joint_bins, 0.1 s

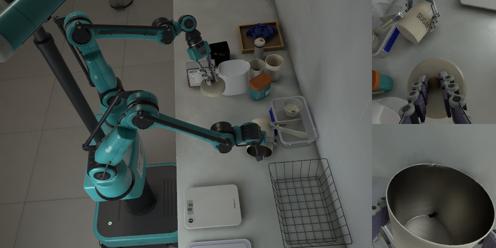R joints -3 38 131 22 74 -78, 661 -53 38, 26 38 -89, -96 24 -17, 103. L joints 18 -2 113 34 82 101, 479 177 215, 30 -49 -82, -85 -53 0, 19. Torso joints 56. Camera 468 -854 1345, -8 58 -81, 99 -3 -12

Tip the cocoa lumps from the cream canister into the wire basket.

128 124 130 127 128 128 206 128 128 128 128 128 128 0 128
